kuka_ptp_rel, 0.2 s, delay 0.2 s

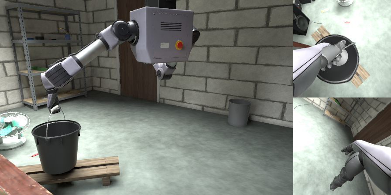R joints 35 -3 110 -3 -109 -1, 567 -256 745, 0 0 -100, 100 0 0, 96, tips 15 -12 123, 26 105 124, 5 106 125, -16 106 122, -40 102 103. L joints -13 58 103 63 -74 72, 373 475 513, -16 -65 -74, -46 -62 64, 0, tips 63 -97 79, 22 -58 88, 5 -58 92, -12 -55 87, -30 -53 79. Torso joints 223. Base. Camera -925 610 916, 84 -47 -26, -49 -87 -1

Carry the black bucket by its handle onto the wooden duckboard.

R: PTP_REL {A1 0.04, A2 -0.01, A3 -0.06, A4 -0.01, A5 0.03, A6 0.00}
L: PTP_REL {A1 3.13, A2 -2.68, A3 -4.79, A4 -1.15, A5 -1.28, A6 -4.92}
